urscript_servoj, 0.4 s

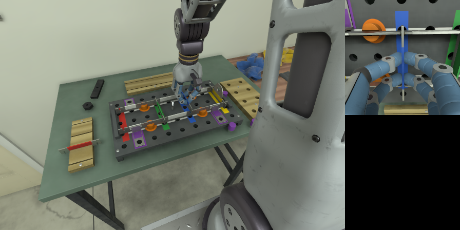R joints 6 15 125 0 41 -95, 716 -41 59, 0 0 -100, 0 100 0, 0, tips 18 -5 145, 18 7 146, -18 6 146, -18 -6 146. Torso joints 373. Camera 300 163 461, 64 -23 -73, -34 -94 0
servoj([0.0970, 0.2622, 2.1730, 0.0014, 0.7078, -1.6665])
rq_move(255)
set_thumb([0.018, -0.005, 0.145])
set_index([0.018, 0.007, 0.146])
set_middle([-0.018, 0.006, 0.146])
set_ring([-0.018, -0.006, 0.146])
set_torso([0.373])

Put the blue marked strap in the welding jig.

servoj([0.0974, 0.2894, 2.1861, 0.0015, 0.6676, -1.6667])
set_thumb([0.018, 0.024, 0.125])
set_index([0.018, -0.033, 0.115])
set_middle([-0.018, -0.035, 0.113])
set_ring([-0.018, 0.036, 0.113])
